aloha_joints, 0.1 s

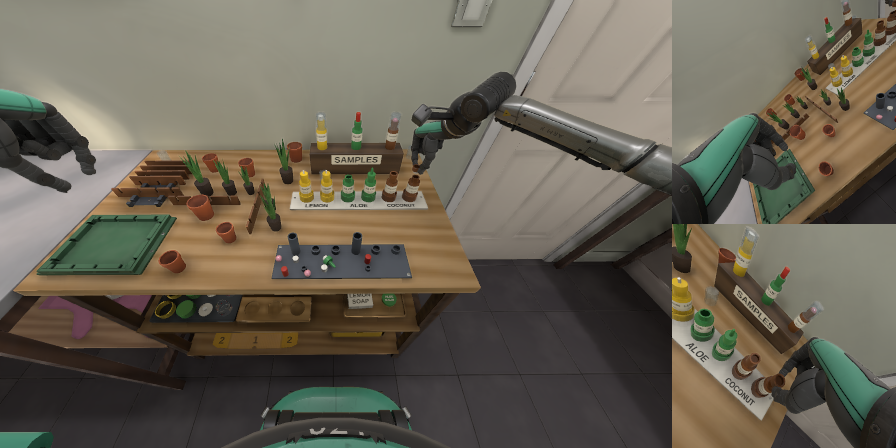R joints 88 50 -79 88 -113 61 -151, 629 -213 130, 0 -1 -100, 98 22 0, 8, tips 16 29 124, 15 61 125, 7 45 63, -10 43 57, -22 42 51. L joints 102 102 -69 126 95 -76 16, 392 369 274, 0 0 -100, -98 18 0, 11, tips 14 -29 124, 15 -66 125, 7 -43 74, -10 -40 66, -21 -39 60. Torso joints 253. Base. Head 0 42. Camera 133 0 464, 66 0 -75, 0 -100 0
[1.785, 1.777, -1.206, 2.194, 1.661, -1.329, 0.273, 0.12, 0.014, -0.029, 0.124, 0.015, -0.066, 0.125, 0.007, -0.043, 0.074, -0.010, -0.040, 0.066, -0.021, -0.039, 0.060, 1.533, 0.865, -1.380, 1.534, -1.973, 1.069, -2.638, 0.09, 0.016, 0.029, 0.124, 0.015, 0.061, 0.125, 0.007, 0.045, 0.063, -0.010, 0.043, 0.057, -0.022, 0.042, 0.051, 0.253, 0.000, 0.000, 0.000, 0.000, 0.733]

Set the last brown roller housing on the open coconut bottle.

[1.785, 1.778, -1.206, 2.194, 1.662, -1.330, 0.273, 0.12, 0.014, -0.029, 0.124, 0.015, -0.066, 0.125, 0.007, -0.043, 0.074, -0.010, -0.040, 0.065, -0.021, -0.039, 0.060, 1.510, 0.856, -1.377, 1.461, -1.929, 1.009, -2.761, 0.00, 0.016, 0.039, 0.122, 0.017, 0.053, 0.123, 0.007, 0.045, 0.063, -0.011, 0.043, 0.057, -0.022, 0.042, 0.051, 0.253, 0.000, 0.000, 0.000, 0.000, 0.733]
